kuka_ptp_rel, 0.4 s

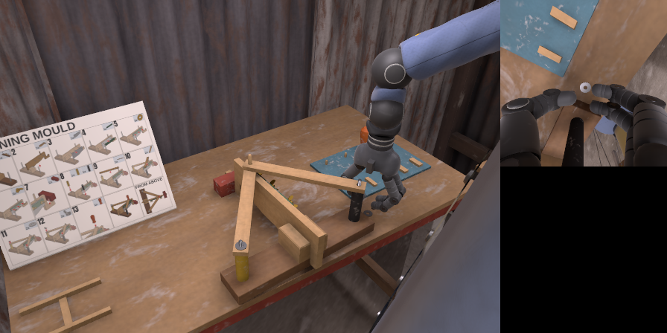R joints 92 67 -123 114 -60 -11 -66, 575 -472 861, 0 1 -100, -94 -34 -1, 22, tips 0 -23 159, 15 22 160, -15 22 160. Torso joints 840. Base. Camera 58 247 1593, 67 -45 -59, -58 -82 -3

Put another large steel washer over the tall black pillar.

PTP_REL {A1 -2.22, A2 -1.10, A3 -0.72, A4 -1.24, A5 2.44, A6 -1.52, A7 -0.02}
GRIP(21.8)
SET_torso({t1 -8.2})
